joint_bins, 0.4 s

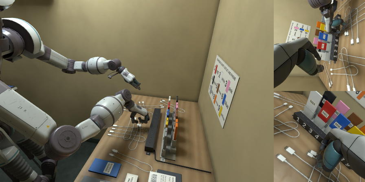R joints 58 14 -66 85 13 -79 67, 731 82 35, -1 0 -100, 100 -9 -1, 8, tips 24 36 133, 27 76 134, 9 54 92. L joints 33 52 -23 107 58 -42 -48, 733 323 205, 63 15 -77, -42 89 -17, 9, tips 22 -37 153, 24 -79 155, 8 -54 93. Torso joints 542. Base. Camera 611 -797 718, 9 89 -44, 100 -10 2

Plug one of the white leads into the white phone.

130 113 122 108 122 137 133 18 128 128 129 128 130 129 128 128 129 128 128 128 128 127 128 129 21 128 128 128 128 128 128 128 128 128 128 128 128 128
